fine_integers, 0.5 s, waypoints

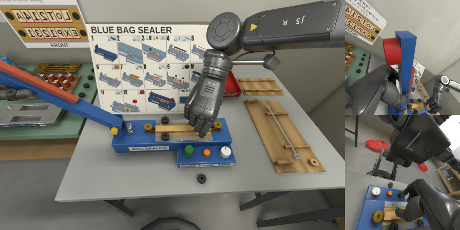R 392 -111 114, 0 0 -100, -89 46 0, 17, tips 15 24 125, 15 70 125, 7 43 74, -10 40 66, -21 39 60. L 432 269 243, -3 -99 -17, -100 3 0, 16, tips 15 -25 124, 15 -66 126, 6 -45 62, -10 -43 55, -22 -41 51. Base. Head -4 40. Camera 167 -4 446, 63 -6 -77, -7 -100 1
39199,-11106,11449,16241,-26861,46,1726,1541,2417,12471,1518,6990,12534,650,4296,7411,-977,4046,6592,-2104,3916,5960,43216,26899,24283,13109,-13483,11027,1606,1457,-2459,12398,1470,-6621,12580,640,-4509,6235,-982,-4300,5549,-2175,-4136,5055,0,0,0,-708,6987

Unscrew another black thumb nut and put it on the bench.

44494,-11563,11188,240,-31433,10,1712,1545,2422,12474,1511,6963,12529,646,4309,7435,-980,4053,6590,-2079,3907,5964,43199,26923,24304,13102,-13478,11014,110,1815,-3937,12021,1679,-5079,12158,640,-4515,6234,-992,-4322,5515,-2137,-4136,5058,-19,-4,-1,-705,6986
